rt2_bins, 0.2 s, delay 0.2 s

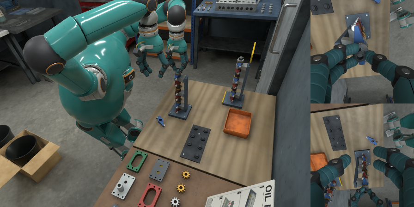R 330 -252 382, 1 0 -100, -91 41 -1, 34, tips 0 -26 146, 12 25 147, -12 25 147. L 407 -69 279, -1 -1 -100, -87 49 1, 8, tips 0 12 146, 12 -13 147, -12 -13 147. Base. Camera 431 -844 780, -14 72 -68, 99 9 -10

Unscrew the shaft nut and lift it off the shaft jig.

0 128 128 128 128 128 128 186 128 128 128 128 128 128 128 128 128 128 127 128 128 128 218 255 128 127 128 128 128 128 128 129 128 128 128 128
